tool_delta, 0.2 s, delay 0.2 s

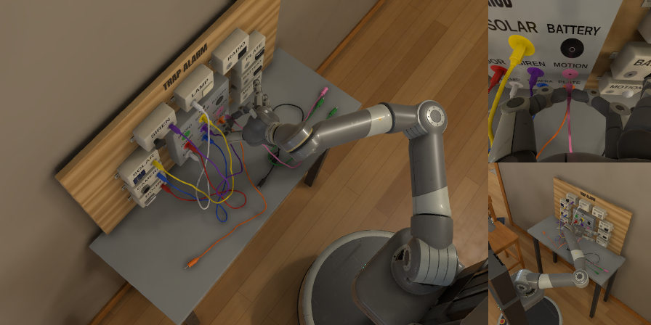R -3 1332 691, -64 56 52, 63 0 78, 5, tips 0 -16 159, 30 126 156, 0 13 161, -30 126 155. Base. Camera 1490, 2 92 38, 100 -3 0

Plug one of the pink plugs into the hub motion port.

R501500501499501500495t500509494i500500500m500485492r500500500 B500500500
